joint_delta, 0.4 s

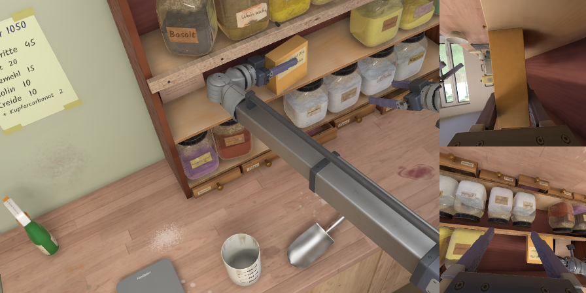R joints 3 2 36 5 -30 -5, 694 -190 295, 87 0 -50, 0 100 0, 80. L joints 1 238 231 79 -90 -90, 926 -44 367, 3 -98 -20, 100 3 0, 42. Torso joints 839. Camera 201 598 1184, 56 -30 -77, -59 -79 -13

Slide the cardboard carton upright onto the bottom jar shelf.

L500494495510520501497
